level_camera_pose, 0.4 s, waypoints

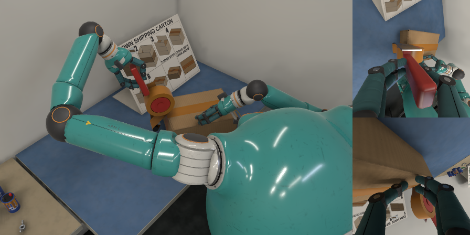R 94 843 889, -77 64 10, -35 -28 -89, 13, tips 0 -15 145, 12 16 147, -12 15 146. L -129 676 902, 51 84 17, 81 -54 23, 17, tips 0 17 145, 12 -17 146, -12 -17 146. Base. Camera 1786, 0 69 73, 100 0 0
R523711472423564510465472411013t500500500i500500500m500500500 L468669475551584517581446523017t500500500i500500500m500500500 B500500500

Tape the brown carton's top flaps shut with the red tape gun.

R523713473424565509464471411026t500487503 L468667476547587516584451524002t500474486i500521492m500522491
